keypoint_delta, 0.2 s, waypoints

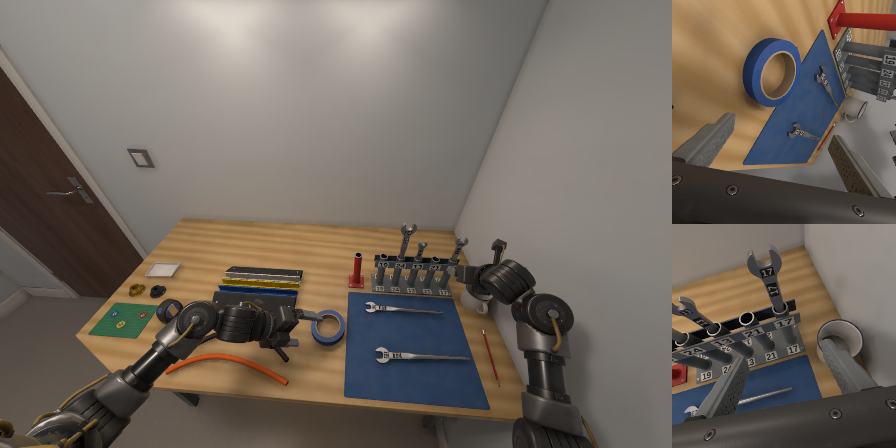R 391 574 466, 12 71 69, 99 0 -17, 80. L -84 671 340, 69 68 26, 62 -74 27, 103. Base. Camera 788, 0 64 77, 100 0 0

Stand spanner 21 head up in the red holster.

R500500500500500500500500500 L557503501482523513510494465 B500500500
